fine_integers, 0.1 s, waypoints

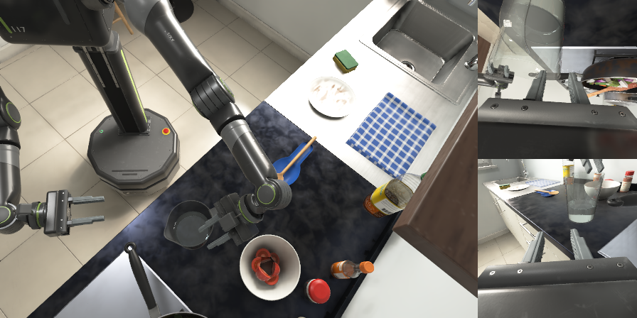R 587 133 995, -13 98 -17, 99 13 0, 43. L 683 426 1055, 30 -69 -66, 88 47 -8, 36. Camera 796 419 1779, -41 12 -91, 6 99 10
58748,13349,99535,-12307,-14013,-10319,4279,68257,42589,105541,11933,20609,-6320,3584

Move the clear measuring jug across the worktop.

58773,13400,99527,-12233,-14137,-10339,4280,69571,40085,102458,11763,20406,-6415,3584
